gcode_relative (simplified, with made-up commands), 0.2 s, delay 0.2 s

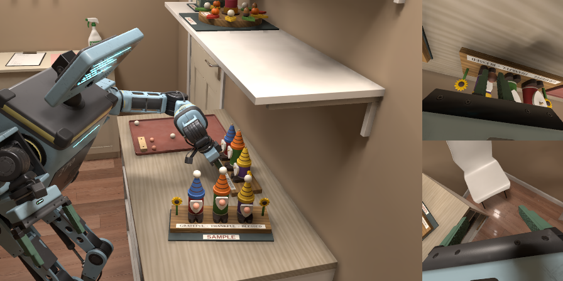R 368 -472 267, 55 -14 -82, -25 -97 0, 110. L 587 250 77, 45 29 -85, -56 83 -2, 21. Base. Camera 840 -1062 920, -20 86 -48, 97 25 5

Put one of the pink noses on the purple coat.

T2 G91 G1 X4.3 Y2.0 Z-0.2 A0.0 B0.0 C-0.3 S11.6
